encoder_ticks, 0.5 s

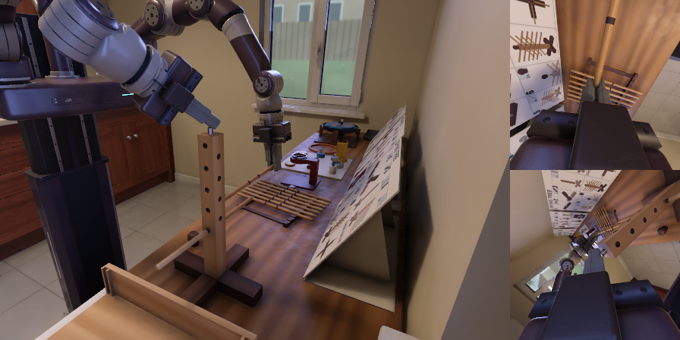R joints 7 53 5 75 -116 -64 159, 595 -77 370, 16 79 -59, -37 -51 -78, 0. L joints 2 64 4 76 0 29 -89, 582 204 192, 13 1 -99, -99 -3 -13, 9. Torso joints 888. Base. Camera 921 -453 469, -49 79 -37, 85 53 2
2132,2652,2101,2905,730,1324,3860,0,2066,2773,2089,2912,2043,2380,1031,9,888,0,0,2048

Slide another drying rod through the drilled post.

2129,2657,2102,2904,725,1329,3864,0,2017,2779,2088,2900,2031,2388,1090,0,888,0,0,2048
